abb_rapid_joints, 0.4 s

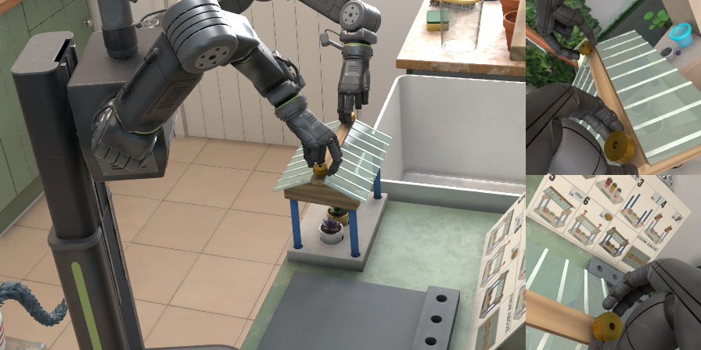R joints 148 24 -138 133 89 -68 128, 425 -150 235, -1 0 -100, 80 -60 -1, 31, tips 13 18 104, 20 60 105, 5 62 105, -9 36 48, -19 35 44. L joints 113 31 -114 89 142 -61 -64, 495 52 233, 0 2 -100, 26 97 2, 30, tips 13 -18 104, 20 -62 105, 5 -61 105, -8 -35 48, -18 -35 43. Torso joints 718. Base. Camera 385 -1449 1043, -5 84 -53, 100 0 -8
T_ROB_R: MoveAbsJ [147.7,23.9,-138.3,132.7,88.9,-68.0,128.4], vmax, fine, tool0;
T_ROB_R: g_MoveTo 30.7;
T_ROB_R: Set_thumb [12.6,17.6,104.4];
T_ROB_R: Set_index [19.7,60.0,104.6];
T_ROB_R: Set_middle [5.3,61.9,105.3];
T_ROB_R: Set_ring [-8.9,35.8,48.3];
T_ROB_R: Set_little [-18.8,34.8,44.3];
T_ROB_L: MoveAbsJ [113.0,31.4,-113.5,89.1,142.4,-60.8,-64.3], vmax, fine, tool0;
T_ROB_L: g_MoveTo 30.5;
T_ROB_L: Set_thumb [12.9,-18.5,104.2];
T_ROB_L: Set_index [19.6,-61.7,105.3];
T_ROB_L: Set_middle [5.3,-61.5,105.2];
T_ROB_L: Set_ring [-8.3,-34.5,47.7];
T_ROB_L: Set_little [-18.1,-34.8,43.3];
Set_torso [717.7];
Set_base [0.0,0.0,0.0];

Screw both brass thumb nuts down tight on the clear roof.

T_ROB_R: MoveAbsJ [136.1,55.4,-127.9,137.9,72.5,-56.1,69.6], vmax, fine, tool0;
T_ROB_R: g_MoveTo 33.9;
T_ROB_R: Set_thumb [12.6,16.1,104.4];
T_ROB_R: Set_index [19.7,62.8,105.4];
T_ROB_R: Set_middle [5.3,62.8,105.3];
T_ROB_R: Set_ring [-7.8,33.4,54.2];
T_ROB_R: Set_little [-18.6,33.9,47.8];
T_ROB_L: MoveAbsJ [139.0,25.3,-141.5,112.4,119.1,-20.0,11.9], vmax, fine, tool0;
T_ROB_L: g_MoveTo 33.1;
T_ROB_L: Set_thumb [12.9,-16.5,104.1];
T_ROB_L: Set_index [19.6,-62.3,105.3];
T_ROB_L: Set_middle [5.3,-62.1,105.2];
T_ROB_L: Set_ring [-8.3,-33.5,53.7];
T_ROB_L: Set_little [-18.0,-33.6,49.0];
